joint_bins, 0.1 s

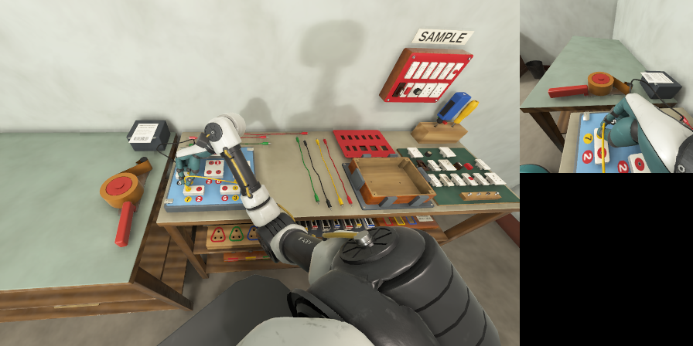R joints 31 9 107 51 -102 1, 511 -120 87, -24 42 -87, 85 52 2, 0, tips 18 40 125, 17 55 126, 7 45 65, -10 43 58, -21 41 52. Torso joints 284. Base. Head -38 46. Camera 92 -51 579, 48 -42 -76, -61 -79 5

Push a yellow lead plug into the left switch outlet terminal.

128 128 128 128 128 128 0 128 128 128 128 128 128 128 128 128 128 128 128 128 128 128 128 128 128 128 128 128
